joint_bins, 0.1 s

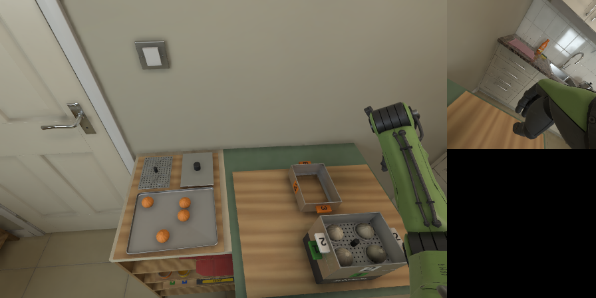R joints 25 44 88 -113 78, 462 -552 226, -3 -5 -100, -14 -99 5, 18, tips 15 30 125, 24 63 125, 7 64 125, -10 40 66. Torso joints 787. Base. Camera 129 -9 741, 67 -8 -74, -11 -99 0

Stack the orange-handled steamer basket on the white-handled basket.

131 124 123 129 126 48 128 128 128 128 128 128 128 128 128 128 128 128 128 128 128 128
